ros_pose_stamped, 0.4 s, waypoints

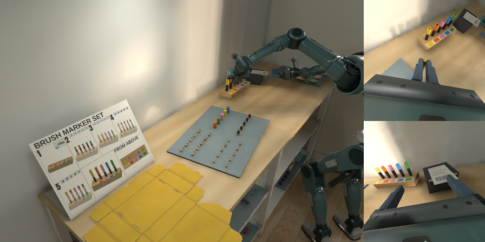R 654 210 108, 67 72 -18, 73 -68 0, 110. L 427 607 196, 68 -17 -72, -23 -97 1, 9. Base. Camera -836 1264 795, 82 -23 -53, -27 -96 0
right_pose: {position: {x: 0.6538, y: 0.2095, z: 0.1082}, orientation: {x: -0.704, y: -0.307, z: -0.587, w: 0.254}}
right_gripper: {position: 0.1100}
left_pose: {position: {x: 0.4275, y: 0.6074, z: 0.1957}, orientation: {x: 0.920, y: -0.104, z: 0.374, w: 0.048}}
left_gripper: {position: 0.0087}
base: {forward: 0.0000, left: 0.0000, turn_left: 0.000}

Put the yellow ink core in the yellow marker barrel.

right_pose: {position: {x: 0.6538, y: 0.2095, z: 0.1080}, orientation: {x: -0.705, y: -0.307, z: -0.587, w: 0.254}}
left_pose: {position: {x: 0.5300, y: 0.5746, z: 0.2146}, orientation: {x: 0.870, y: 0.063, z: 0.489, w: -0.029}}
left_gripper: {position: 0.0000}
